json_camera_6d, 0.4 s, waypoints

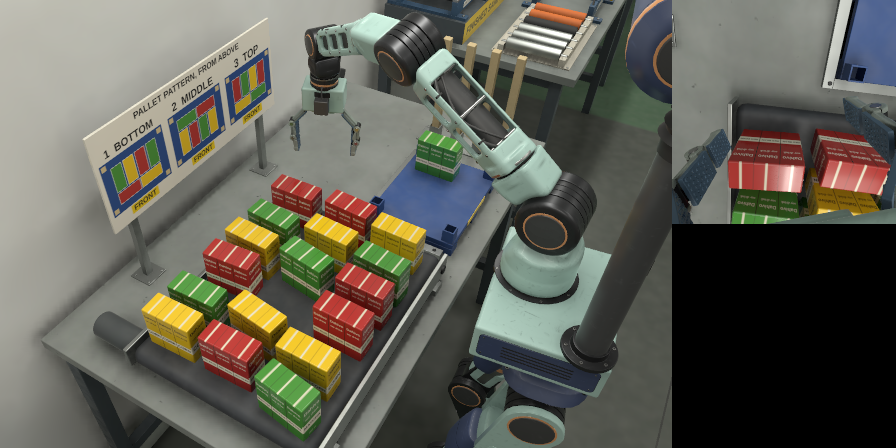R -26 -184 1520, 0 72 69, 99 10 -11, 125. Base. Camera 1065, 0 -73 -69
{"arm": {"position": [-0.026, -0.184, 1.520], "rotation": [0.149, -0.681, 0.717, 0.989, 0.104, -0.107], "gripper": 0.125}, "base": [0.000, 0.000, 0.000]}

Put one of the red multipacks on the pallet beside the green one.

{"arm": {"position": [-0.092, -0.112, 1.470], "rotation": [0.480, -0.607, 0.633, 0.877, 0.333, -0.347], "gripper": 0.125}, "base": [0.000, 0.000, 0.000]}
